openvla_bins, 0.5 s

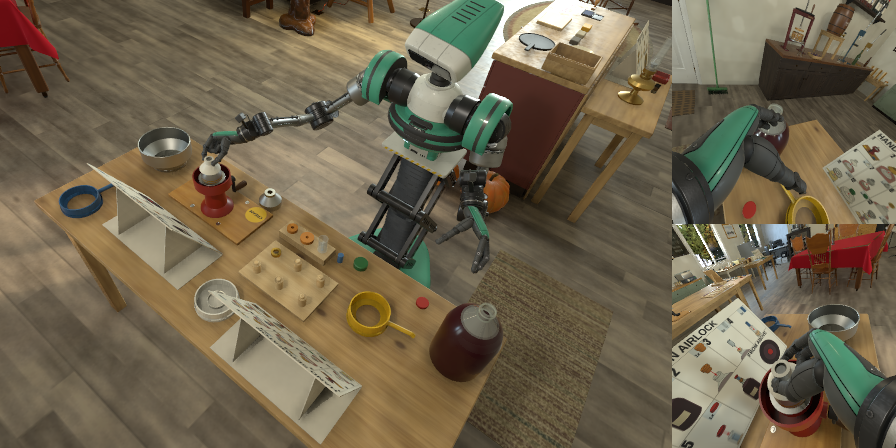R -434 -221 1410, -49 87 2, -83 -48 29, 15, tips 15 26 124, 16 67 125, 6 45 63, -10 43 56, -22 42 51. L 325 80 1100, -64 77 4, -68 -59 44, 96, tips 15 12 123, 21 -106 124, 4 -106 125, -13 -107 122, -28 -104 102. Base. Camera 1182, 9 -66 -74

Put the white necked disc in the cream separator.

127 136 138 129 133 124 0 128 128 128 128 128 128 128 128 128 128 128 128 128 128 128 128 128 128 128 128 128 255 128 128 128 128 128 128 128 128 128 128 128 128 128 128 128 128 128 128
